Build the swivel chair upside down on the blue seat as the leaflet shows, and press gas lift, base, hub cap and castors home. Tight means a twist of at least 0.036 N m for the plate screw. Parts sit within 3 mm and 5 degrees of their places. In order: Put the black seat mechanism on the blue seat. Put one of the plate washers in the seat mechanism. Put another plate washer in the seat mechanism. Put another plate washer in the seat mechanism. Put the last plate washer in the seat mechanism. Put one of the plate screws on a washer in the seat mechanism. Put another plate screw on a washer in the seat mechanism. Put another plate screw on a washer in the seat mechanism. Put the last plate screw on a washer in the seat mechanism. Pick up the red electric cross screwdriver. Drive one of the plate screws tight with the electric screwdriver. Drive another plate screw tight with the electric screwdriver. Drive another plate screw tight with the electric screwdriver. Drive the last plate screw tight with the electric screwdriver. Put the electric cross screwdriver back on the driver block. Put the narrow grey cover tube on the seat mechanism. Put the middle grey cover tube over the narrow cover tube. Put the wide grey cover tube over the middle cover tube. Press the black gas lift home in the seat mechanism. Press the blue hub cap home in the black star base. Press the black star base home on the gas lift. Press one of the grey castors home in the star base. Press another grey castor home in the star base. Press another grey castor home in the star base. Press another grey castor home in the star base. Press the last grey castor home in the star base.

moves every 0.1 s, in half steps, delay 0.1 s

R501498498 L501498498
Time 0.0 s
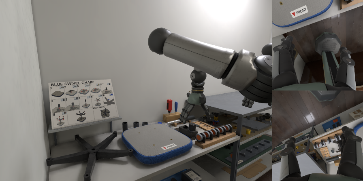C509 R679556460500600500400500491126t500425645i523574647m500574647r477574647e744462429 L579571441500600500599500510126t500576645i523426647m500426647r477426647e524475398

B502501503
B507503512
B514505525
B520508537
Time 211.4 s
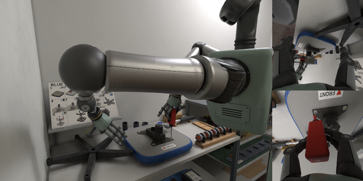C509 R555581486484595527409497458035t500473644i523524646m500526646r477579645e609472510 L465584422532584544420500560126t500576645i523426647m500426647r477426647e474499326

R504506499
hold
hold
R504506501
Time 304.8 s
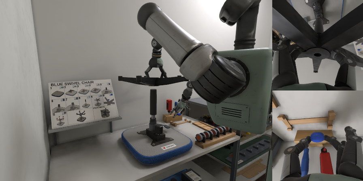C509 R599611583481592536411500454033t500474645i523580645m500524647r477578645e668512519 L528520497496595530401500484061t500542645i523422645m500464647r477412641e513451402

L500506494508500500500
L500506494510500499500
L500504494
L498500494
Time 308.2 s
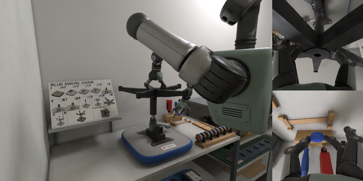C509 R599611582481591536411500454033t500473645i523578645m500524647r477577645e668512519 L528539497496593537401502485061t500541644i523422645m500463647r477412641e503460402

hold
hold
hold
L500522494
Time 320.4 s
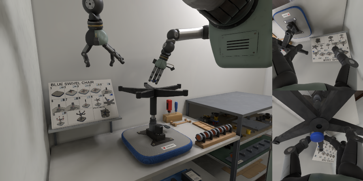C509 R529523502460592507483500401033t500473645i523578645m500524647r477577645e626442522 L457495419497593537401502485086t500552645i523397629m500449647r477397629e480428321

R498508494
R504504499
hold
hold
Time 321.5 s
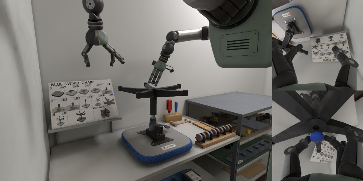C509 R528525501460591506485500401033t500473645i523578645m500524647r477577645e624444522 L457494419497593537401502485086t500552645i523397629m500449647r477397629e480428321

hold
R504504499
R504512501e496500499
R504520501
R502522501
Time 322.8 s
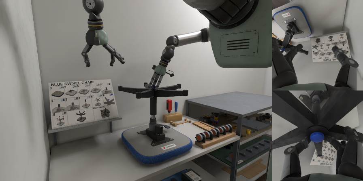C509 R528532501459591507484500401033t500473645i523578645m500524647r477577645e624447522 L457494419496593537401502485086t500552645i523397629m500449647r477397629e480428321

hold
Rt500505499m500492498
Rt500499500m500499500
Rm500501500
Rt500499500
Rt500499500m500501500
Rt500498500i500502499m500502500r500502499
Rt500494500i500503499m500506500r500503499
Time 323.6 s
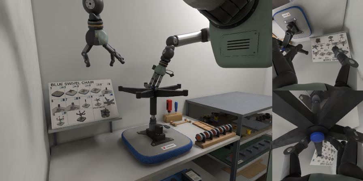C509 R528532501459591507484500401036t500472645i523578645m500526647r477577645e624447522 L457494419497593537401502485086t500552645i523397629m500449647r477397629e480428322

Rt500489500i500512494m500510500r500514493
Rt500484500i500514492m500515500r500517491
Rt500484500i500514492m500515500r500516490
Rt500495500i500513491m500514500r500511492
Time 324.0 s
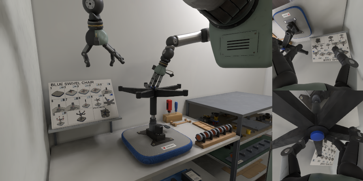C509 R528533501459591507484500401055t500461645i523590639m500534646r477592638e624447522 L457495419497593537401502485086t500552645i523397629m500449647r477397629e480428321

Rt500501500i500510492m500504500r500505496
Rm500497500r500506494
Ri500503497r500504496
R504492499i500503498m500496500r500504496
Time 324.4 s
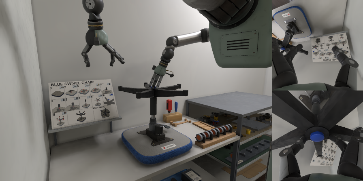C509 R528533501460591506485500401064t500459645i523599633m500541646r477599632e624447522 L457494419497593537401502485086t500552645i523397629m500449647r477397629e480428321

R504484499r500502498
R502480493i500504497
R499478482
R498484468
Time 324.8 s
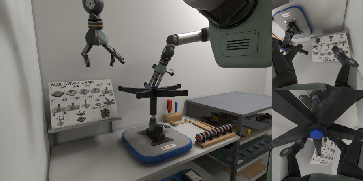C509 R528530500459591506484500401061t500460645i523602629m500538646r477598633e624446522 L457494419496593537401502485086t500552645i523397629m500449647r477397629e480428321

R499494457r500502498
R498506461
R500514477
R502518491
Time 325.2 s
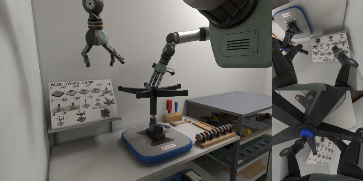C509 R527530492459591507484500401061t500459645i523601630m500538646r477596635e620445521 L457494419497593537401502485086t500552645i523397629m500449647r477397629e480428321

R503524497
R504530499t500503500
R504532501
R504534501t500504501
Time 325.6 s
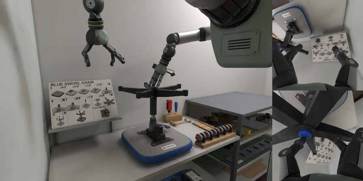C509 R527530492459590510484503401063t500458644i523601630m500538646r477596635e618446521 L458494419496593537401502485086t500552645i523397629m500449647r477397629e480428322

Rt500504501
Rt500505502
hold
Rt500505502
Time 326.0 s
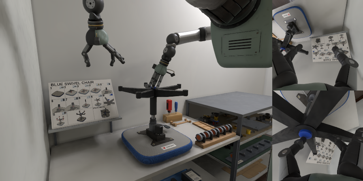C509 R527531492459590511484505401062t500459644i523601630m500538646r477596635e617446521 L458494419496593537401502485086t500552645i523397629m500449647r477397629e480428322

R506528498t500505502
R506524498t500506502
R504516499t500506502
R504502499e516500504
R510488499487500499500e522492505
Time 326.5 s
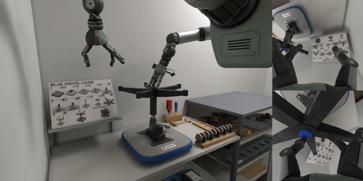C509 R527530492459591510484504401061t500459645i523601630m500538646r477596635e617445521 L457495419496593537401502485086t500552645i523397629m500449647r477397629e480428322

R523472500486502502500t500506501
R547458504485504504500t500501500
R576454507483508505500t500497499
R598464510478512504500
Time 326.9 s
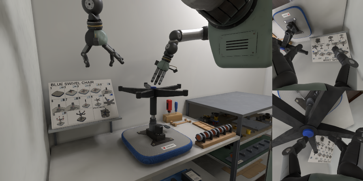C509 R534524493459591503482495402057t500464646i523601630m500538646r477596635e626443522 L457495419497593537401502485086t500552645i523397629m500449647r477397629e480428321

R609476515476514502500
R614494516478514502500
R614510516480516501500 L500500500
R607530513483516498500
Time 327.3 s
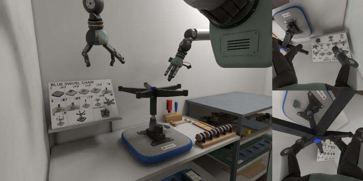C509 R557520496456590492472478407060t500461645i523601630m500538646r477596635e656446522 L457494419496593537401502485086t500552645i523397629m500449647r477397629e480428321

R602552512484518496500
R590568512486518495500
R577582509490518494500
R568594507494520493500
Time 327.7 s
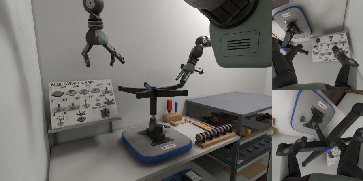C509 R578533499457590488459469414060t500461645i523601630m500538646r477596635e680454514 L457494419496593537401502485086t500552645i523397629m500449647r477397629e480428321

R559600503496520493500
R551604499498522492500
R546608494502524491500e493514504
R544608493506524490500e484518508
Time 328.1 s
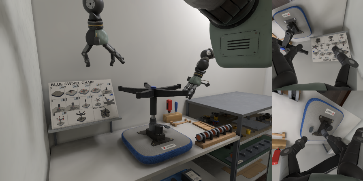C509 R591556499461592492444469423060t500461645i523601630m500538646r477596635e688459509 L457494419496593537401502485086t500552645i523397629m500449647r477397629e480428322

R539608490508524490500
R539610484510524489500
R539608482514524490500
R541606475516526490500
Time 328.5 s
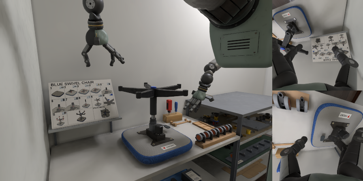C509 R599580497468595505428479434060t500461645i523601630m500538646r477596635e682465512 L457494419496593537401502485086t500552645i523397629m500449647r477397629e480428322

R544604470520526491500e444564515
R544594470521526492500e451574502
R540582471521524492500e473584484
R534564472517518494500e486576477
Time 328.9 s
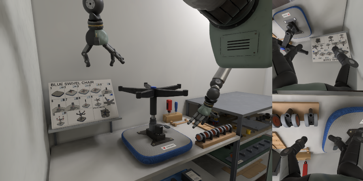C509 R609603492478595524415494447060t500461645i523601630m500538646r477596635e672479514 L457494419496593537401502485086t500552645i523397629m500449647r477397629e480428322

R525540479514512496500
R512520489508506500500
R505508495
hold
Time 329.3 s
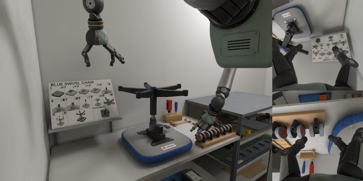C509 R614611489483593533411500454060t500461645i523601630m500538646r477596635e669490511 L457494419496593537401502485086t500552645i523397629m500449647r477397629e480428322

hold
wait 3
R499500498
hold
hold
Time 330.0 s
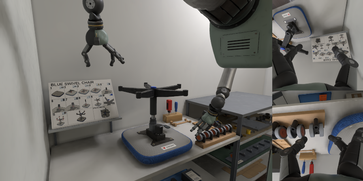C509 R614611489483593533411500454060t500461645i523601630m500538646r477596635e669491511 L457494419496593537401502485086t500552645i523397629m500449647r477397629e480428322

hold
R501506502
R501516502
R502524501
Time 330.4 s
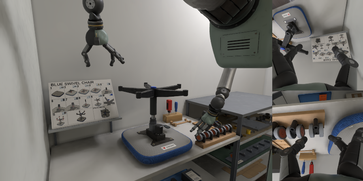C509 R613612489483593533411500454060t500461645i523601630m500538646r477596635e669491510 L457494419496593537401502485086t500552645i523397629m500449647r477397629e480428322

R502530501
R503530503
R502526501
R502520499
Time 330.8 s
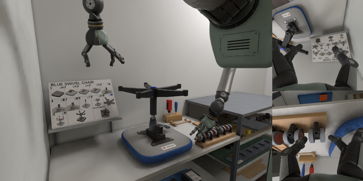C509 R613618490483593533411500454060t500461645i523601630m500538646r477596635e666495510 L457494419496593537401502485086t500552645i523397629m500449647r477397629e480428322

R501514498
R502506499
R502502499502502499500
hold
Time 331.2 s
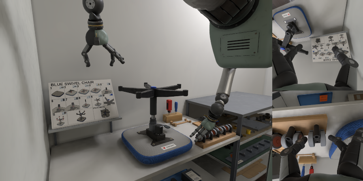C509 R614621490483593533411500454060t500461645i523601630m500538646r477596635e665497509 L457494419496593537401502485086t500552645i523397629m500449647r477397629e480428322

R502498499500500500500
R502498499
Rt500502499m500498500r500507494
Rt500505499m500495500
